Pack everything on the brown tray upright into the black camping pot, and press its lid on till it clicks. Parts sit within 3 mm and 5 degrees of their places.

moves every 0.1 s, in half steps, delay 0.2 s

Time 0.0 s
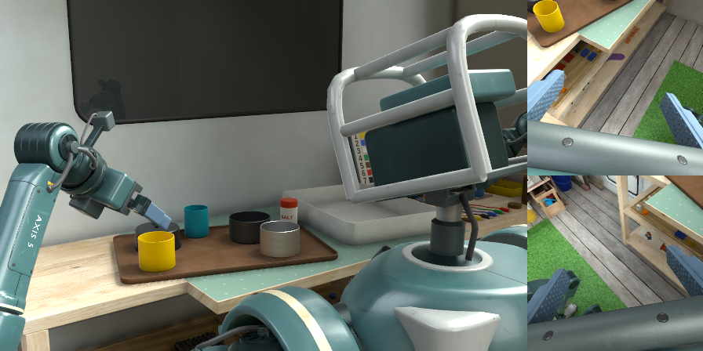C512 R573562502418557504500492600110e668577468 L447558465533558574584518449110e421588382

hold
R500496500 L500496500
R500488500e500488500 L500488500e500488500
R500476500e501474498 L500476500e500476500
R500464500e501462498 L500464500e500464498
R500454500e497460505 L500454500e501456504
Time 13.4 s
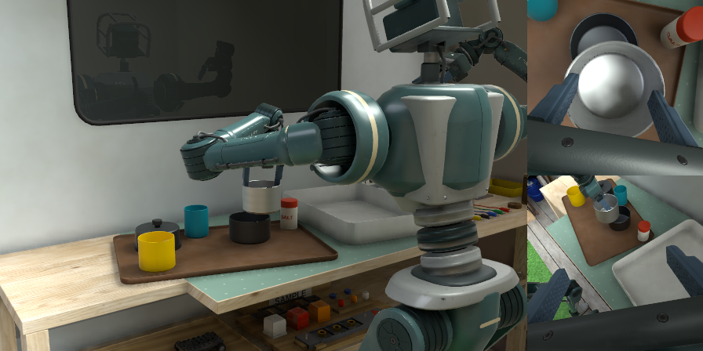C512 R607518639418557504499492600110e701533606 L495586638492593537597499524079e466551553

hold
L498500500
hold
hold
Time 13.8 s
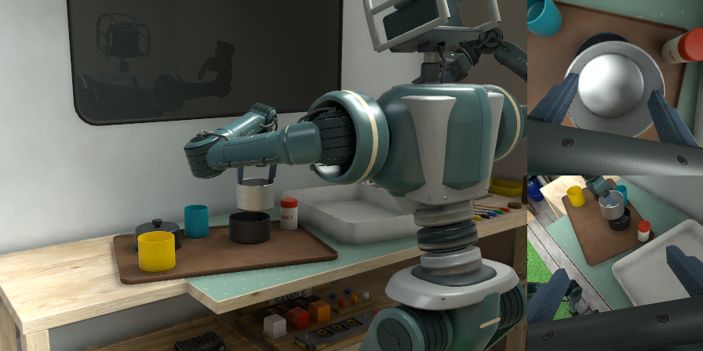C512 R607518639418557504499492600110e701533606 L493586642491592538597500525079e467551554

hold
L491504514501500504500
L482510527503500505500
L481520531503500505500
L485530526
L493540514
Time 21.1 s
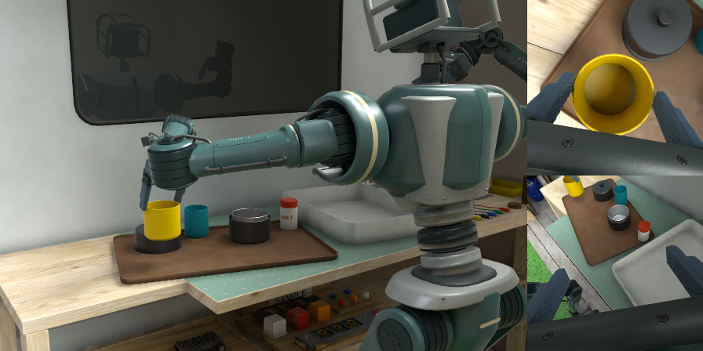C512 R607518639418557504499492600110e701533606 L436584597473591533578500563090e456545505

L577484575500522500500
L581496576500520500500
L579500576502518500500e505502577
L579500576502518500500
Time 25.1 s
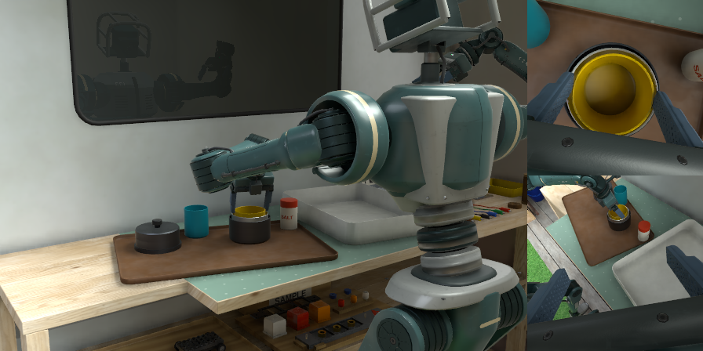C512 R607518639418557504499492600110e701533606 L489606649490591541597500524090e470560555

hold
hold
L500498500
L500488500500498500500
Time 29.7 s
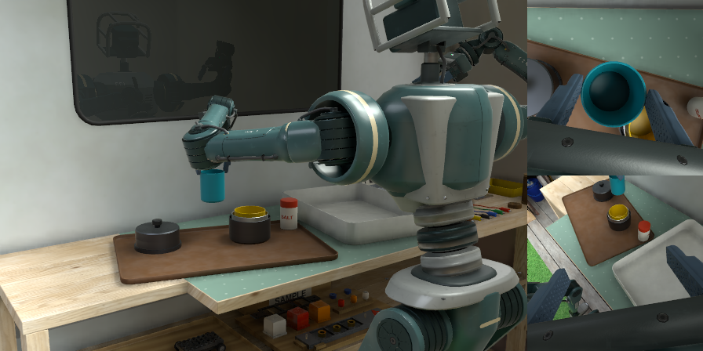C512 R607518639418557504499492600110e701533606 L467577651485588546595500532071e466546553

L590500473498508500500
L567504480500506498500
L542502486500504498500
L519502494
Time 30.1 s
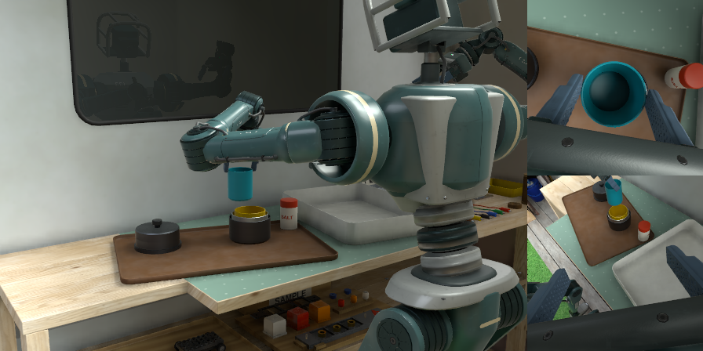C512 R607518639418557504499492600110e701533606 L484576646487588546596501526071e465547553

hold
hold
hold
L502504508
L504510516
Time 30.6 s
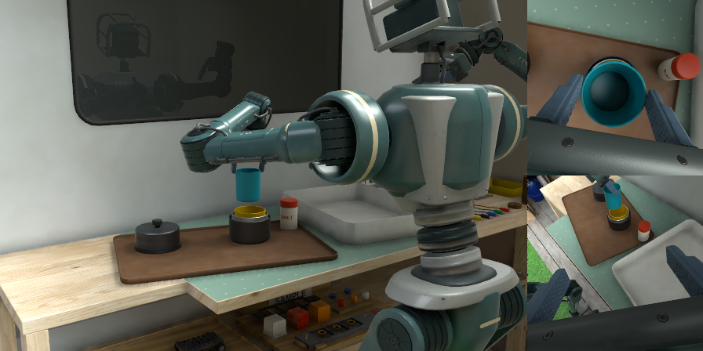C512 R607518639418557504499492600110e701533606 L488576645488588546597500525071e465547553

L504520518
L504530516
L502542510
L500554502
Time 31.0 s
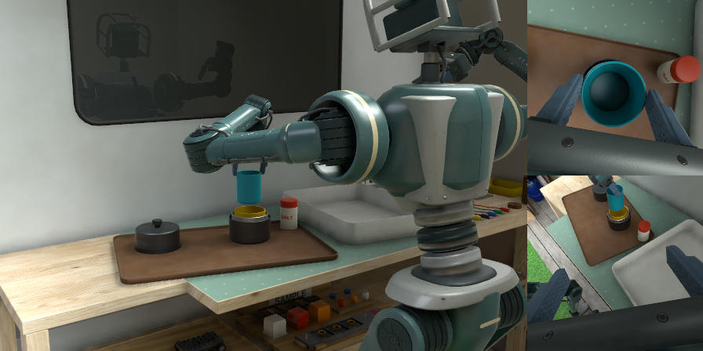C512 R607518639418557504499492600110e701533606 L488580648488588546597500525071e467549555

L502564500
L500568500
L500564500
L500554500
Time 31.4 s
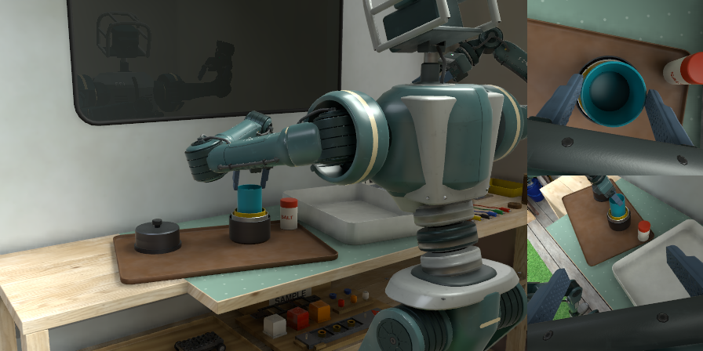C512 R607518639418557504499492600110e701533606 L489593648488588546597500525071e468555554

L502540500
L502528500
L500520500
L500512500
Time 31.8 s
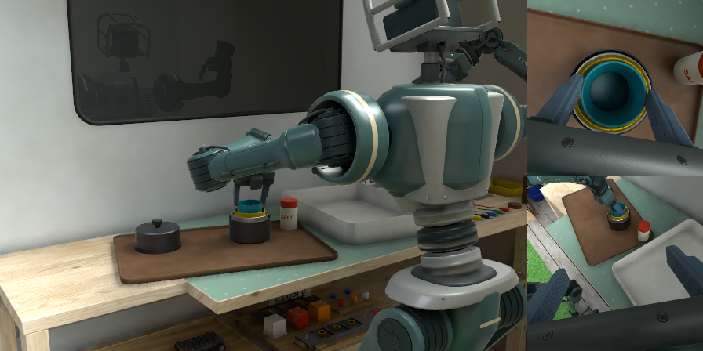C512 R607518639418557504499492600110e701533606 L489602648488588546597500525071e469559553

hold
L500500500
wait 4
L498502500
L500504500
hold
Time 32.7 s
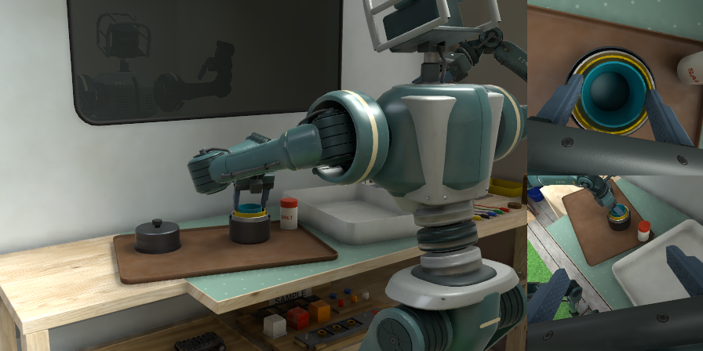C512 R607518639418557504499492600110e701533606 L489604649488588546597500525071e469560553

L500502500500500500510
L500502500500500500507
hold
hold
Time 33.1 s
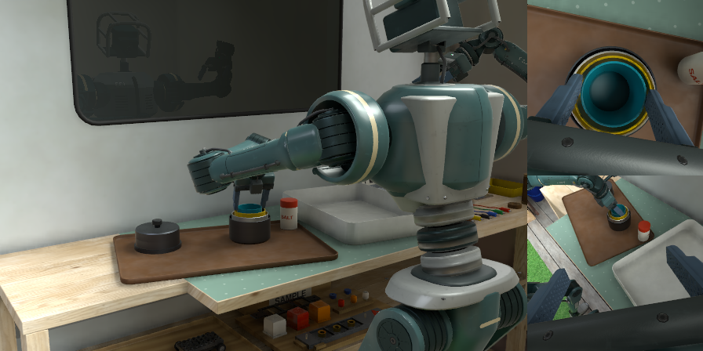C512 R607518639418557504499492600110e701533606 L489604649488588546597500525079e469560553

L500498500
L500488500500502500500
L502474501500504500500
L515458513500508500500
L533452527500514500488e512472534
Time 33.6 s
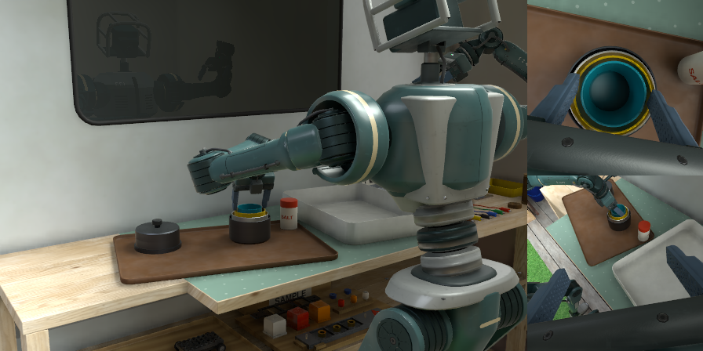C512 R607518639418557504499492600110e701533606 L489604649488588546597500525078e469560553

L556468547498516500500e529478553
L571488560498514500500e543486564
L581498566500514498500
L581498566500514500500
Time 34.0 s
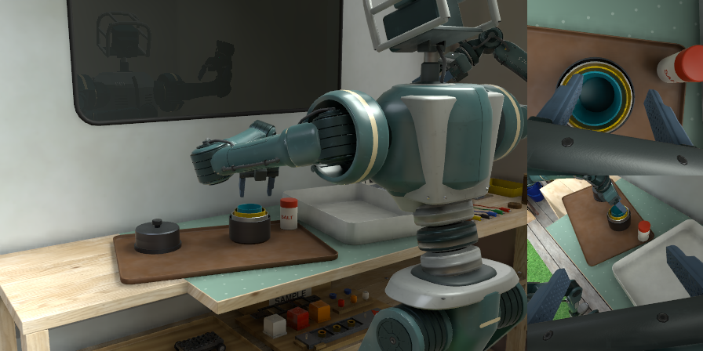C512 R607518639418557504499492600110e701533605 L497595656493588546599500515066e474555563

L576500563500514500500
L568500556500512500500
L548500540502508500500
L531498526502506500500
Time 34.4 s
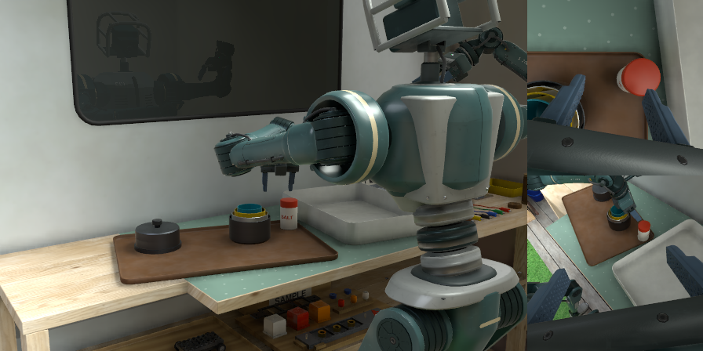C512 R607518639418557504499492600110e701533606 L514595669498589546600500505066e487553576

L513498511
hold
L500500500
hold
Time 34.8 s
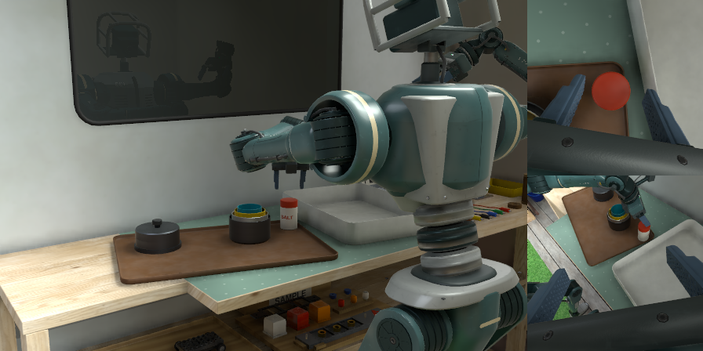C512 R607518639418557504499492600110e701533606 L519595674499588547600500501066e491553579

L500502500
L498510500
L499522502
L499536502
L500544500
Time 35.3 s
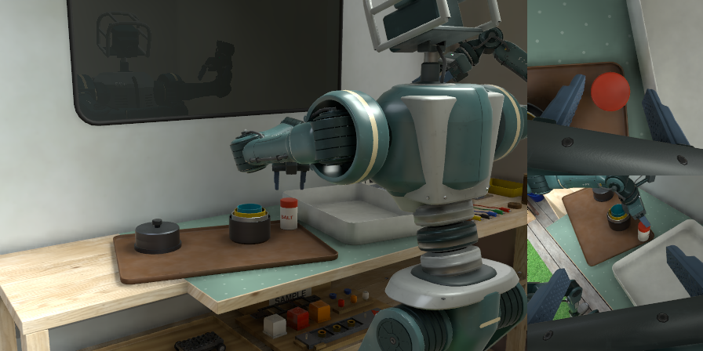C512 R607518639418557504499492600110e701533605 L519597674499588547600500502066e491554579

L500540500
L500526500
L500512500
L500504500
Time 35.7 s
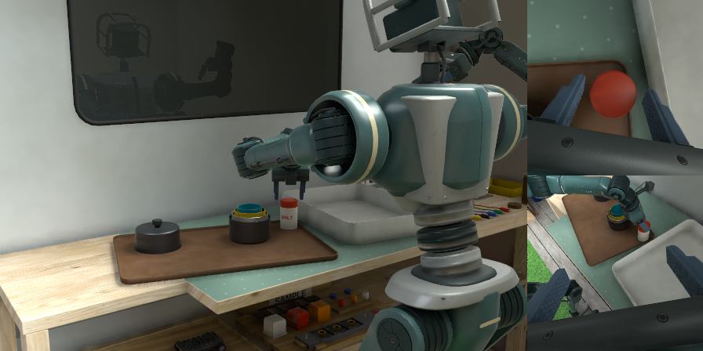C512 R607518639418557504499492600110e701533605 L519605674499588547600500502066e492557578

hold
L500500500500500500477
hold
hold
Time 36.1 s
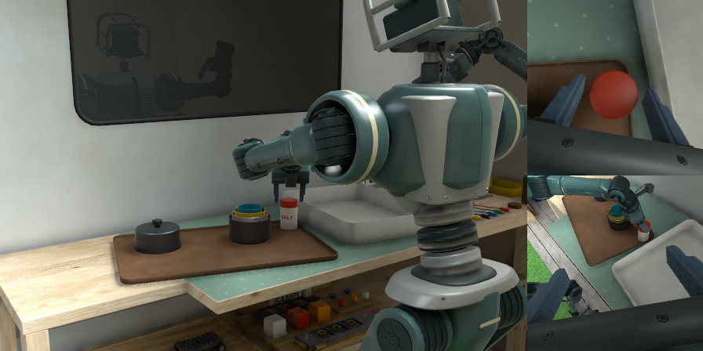C512 R607518639418557504499492600110e701533605 L519605674499588547600500502066e492558578

hold
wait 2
L500496500
L500486500500498500500
L500470500
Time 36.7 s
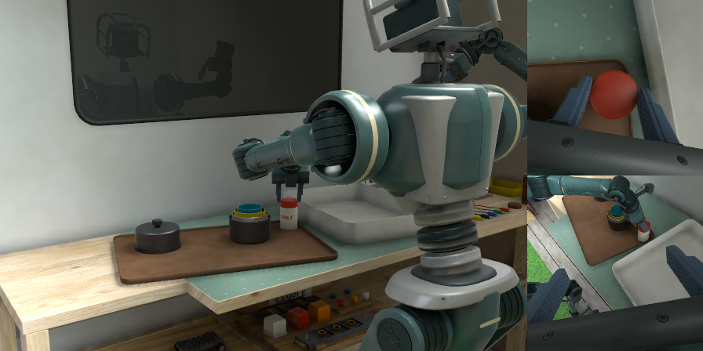C512 R607518639418557504499492600110e701533605 L519605674499588547600500502052e492557578

L498442500500494500500
L495416497500492500500
L485400489500490500500
L472398478500488500500
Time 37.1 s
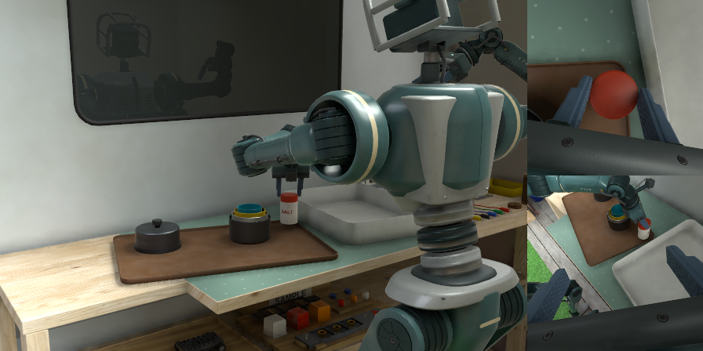C512 R607518639418557504499492600110e701533606 L519597674498588547600500505052e491552579

L452410462500486500500
L436432447500486500500
L422458436498486500500
L414480430498488500500
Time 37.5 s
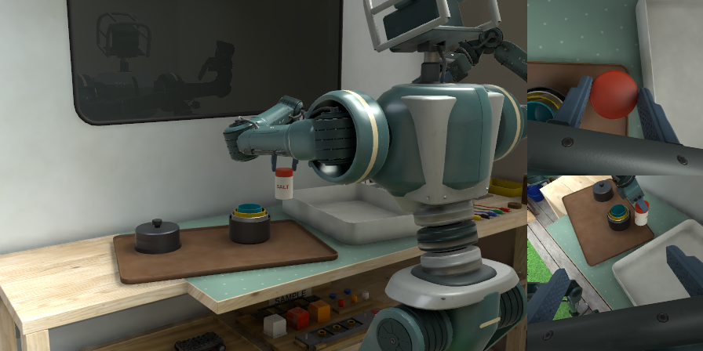C512 R607518639418557504499492600110e701533605 L513579670494588547599500512052e486545577

L418494431500488500500
L426500437500490500500
L446500455498494500500
L467500473498496500500
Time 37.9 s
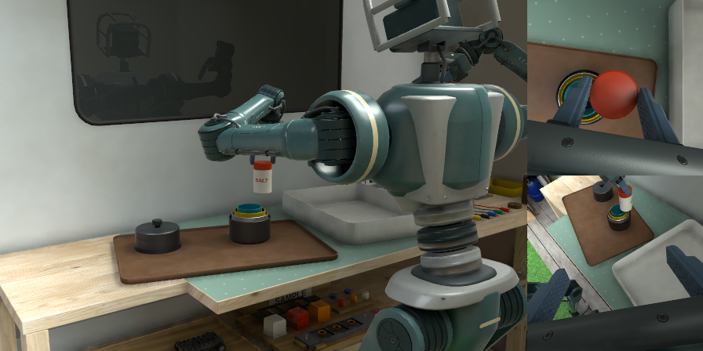C512 R607518639418557504499492600110e701533605 L495573654489588546597500523052e470544560

L485502487
hold
L500500500
hold
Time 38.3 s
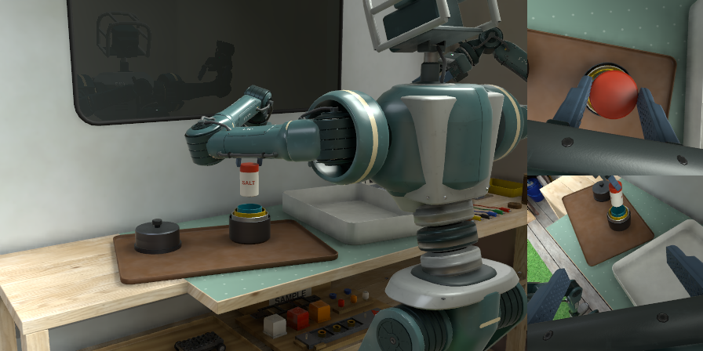C512 R607518639418557504499492600110e701533605 L488573648488588545597500525052e467544556

L500502502
L500518500
L502536500
L502550500
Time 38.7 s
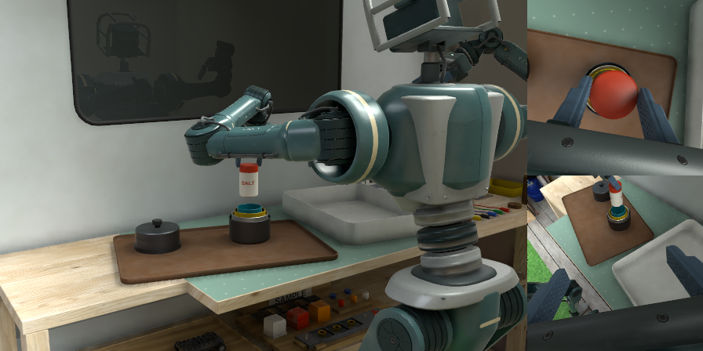C512 R607518639418557504499492600110e701533605 L488573649488588545597500525052e467545556

L500558500
L500568500
L500572500
L500566500
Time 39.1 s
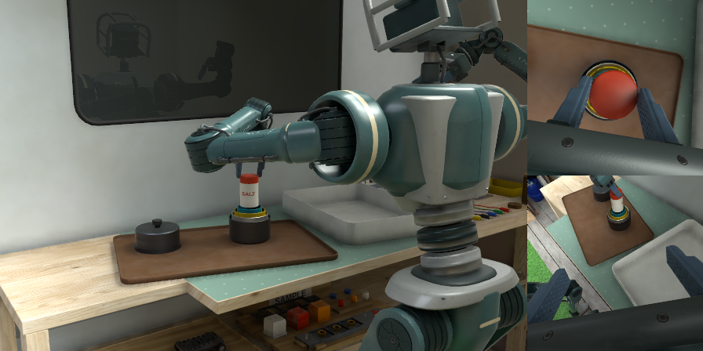C512 R607518639418557504499492600110e701533606 L488584649488588545597500525052e467551555

L502556500
L502544500
L500530500
L500520500
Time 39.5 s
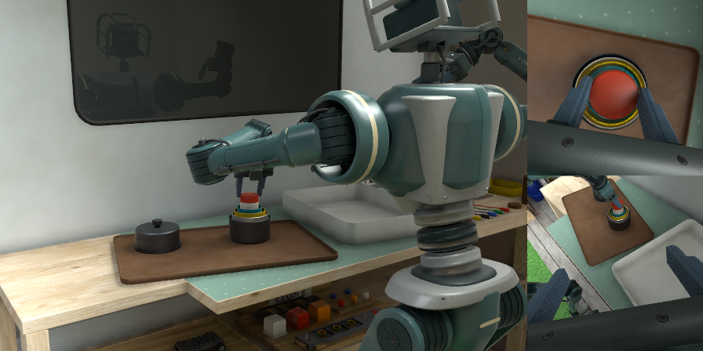C512 R607518639418557504499492600110e701533606 L488596649488588545597500525052e468555554

L500512500
hold
hold
hold
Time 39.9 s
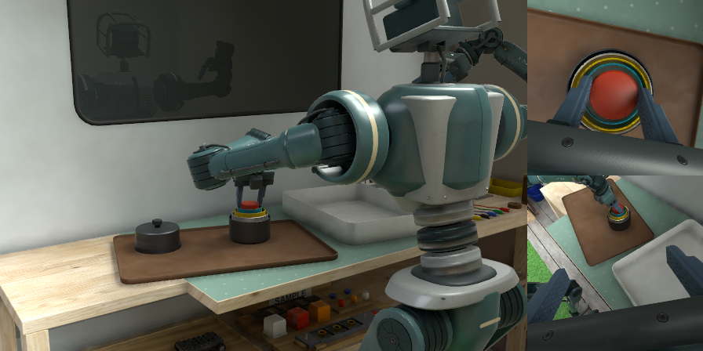C512 R607518639418557504499492600110e701533606 L489601649488588545597500525052e468558554

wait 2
L502502500
L502504500
hold
L500500500500500500510
L500500500500500500507
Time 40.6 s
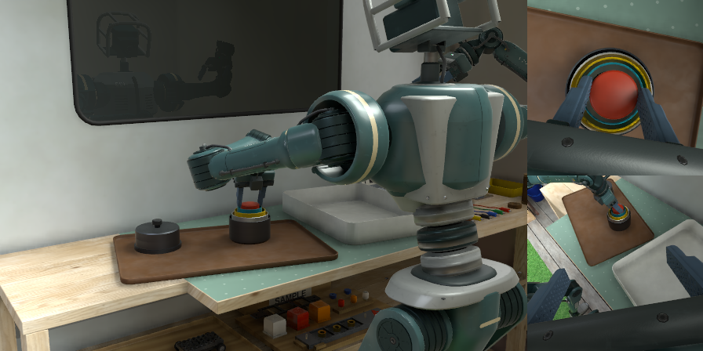C512 R607518639418557504499492600110e701533605 L489602649488588545597500525052e468558554

hold
hold
L498498500
L498486500500498500500
L496472499500494500500
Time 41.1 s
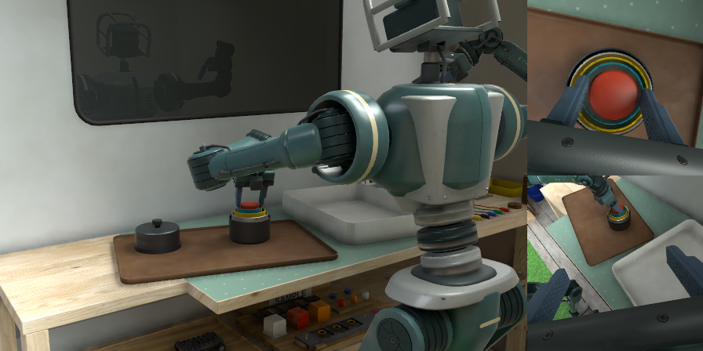C512 R607518639418557504499492600110e701533605 L489602649488588545597500525059e468558554

L476460493500488500500
L450458487500484500482
L421474479500482500500
L402496473500482500500
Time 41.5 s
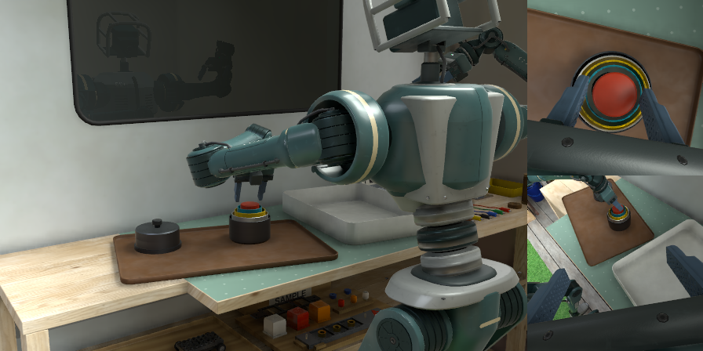C512 R607518639418557504499492600110e701533605 L485596648485588545595500531059e467555552

L393508471500482500500
L393508471500482500500
L395508471500482500500
L393508471500482500500
